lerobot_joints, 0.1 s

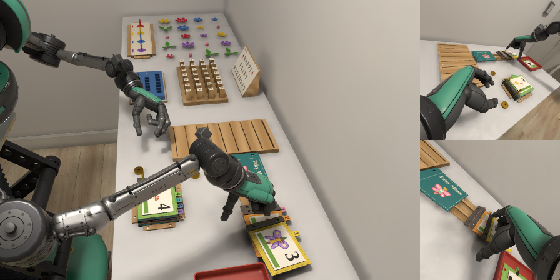R joints 65 41 -50 77 53 -64 16, 665 -247 68, -1 0 -100, 98 19 -1, 71, tips 15 -12 123, 15 104 124, 6 43 74, -10 40 66, -21 39 59. L joints 16 50 -27 124 66 -39 48, 438 48 80, -12 -81 -57, -99 14 1, 33, tips 15 -23 124, 24 -71 126, 7 -71 125, -10 -41 66, -22 -39 60. Torso joints 224. Base. Camera 502 -804 719, 10 78 -62, 99 -11 2
{"right_j1.pos": 65.1, "right_j2.pos": 41.1, "right_j3.pos": -50.1, "right_j4.pos": 77.1, "right_j5.pos": 52.7, "right_j6.pos": -63.6, "right_j7.pos": 15.6, "right_grip.pos": 74, "right_thumb_x.pos": 15.4, "right_thumb_y.pos": -11.9, "right_thumb_z.pos": 123.1, "right_index_x.pos": 15.5, "right_index_y.pos": 104.1, "right_index_z.pos": 124.3, "right_middle_x.pos": 6.3, "right_middle_y.pos": 43.3, "right_middle_z.pos": 73.9, "right_ring_x.pos": -9.8, "right_ring_y.pos": 40.3, "right_ring_z.pos": 66.0, "right_little_x.pos": -21.0, "right_little_y.pos": 39.3, "right_little_z.pos": 59.4, "left_j1.pos": 15.9, "left_j2.pos": 49.9, "left_j3.pos": -27.3, "left_j4.pos": 124.0, "left_j5.pos": 66.0, "left_j6.pos": -38.7, "left_j7.pos": 47.6, "left_grip.pos": 35, "left_thumb_x.pos": 14.6, "left_thumb_y.pos": -22.8, "left_thumb_z.pos": 124.2, "left_index_x.pos": 23.8, "left_index_y.pos": -70.7, "left_index_z.pos": 125.8, "left_middle_x.pos": 6.6, "left_middle_y.pos": -71.4, "left_middle_z.pos": 125.4, "left_ring_x.pos": -10.3, "left_ring_y.pos": -40.5, "left_ring_z.pos": 65.8, "left_little_x.pos": -21.6, "left_little_y.pos": -38.6, "left_little_z.pos": 59.6, "t1.pos": 223.5, "forward.pos": 0.0, "left.pos": 0.0, "turn_left.pos": 0.0}

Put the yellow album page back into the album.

{"right_j1.pos": 68.5, "right_j2.pos": 36.2, "right_j3.pos": -49.8, "right_j4.pos": 64.4, "right_j5.pos": 54.9, "right_j6.pos": -60.3, "right_j7.pos": 6.5, "right_grip.pos": 73, "right_thumb_x.pos": 15.0, "right_thumb_y.pos": -11.7, "right_thumb_z.pos": 123.3, "right_index_x.pos": 15.0, "right_index_y.pos": 105.3, "right_index_z.pos": 124.0, "right_middle_x.pos": 6.3, "right_middle_y.pos": 43.4, "right_middle_z.pos": 73.7, "right_ring_x.pos": -9.9, "right_ring_y.pos": 40.5, "right_ring_z.pos": 65.4, "right_little_x.pos": -21.1, "right_little_y.pos": 39.2, "right_little_z.pos": 59.3, "left_j1.pos": 15.9, "left_j2.pos": 49.9, "left_j3.pos": -27.3, "left_j4.pos": 123.9, "left_j5.pos": 66.1, "left_j6.pos": -38.7, "left_j7.pos": 47.5, "left_grip.pos": 35, "left_thumb_x.pos": 14.7, "left_thumb_y.pos": -22.3, "left_thumb_z.pos": 124.6, "left_index_x.pos": 23.7, "left_index_y.pos": -70.8, "left_index_z.pos": 125.8, "left_middle_x.pos": 6.5, "left_middle_y.pos": -71.6, "left_middle_z.pos": 125.4, "left_ring_x.pos": -10.3, "left_ring_y.pos": -40.4, "left_ring_z.pos": 65.1, "left_little_x.pos": -21.3, "left_little_y.pos": -38.6, "left_little_z.pos": 59.6, "t1.pos": 223.5, "forward.pos": 0.0, "left.pos": 0.0, "turn_left.pos": 0.0}
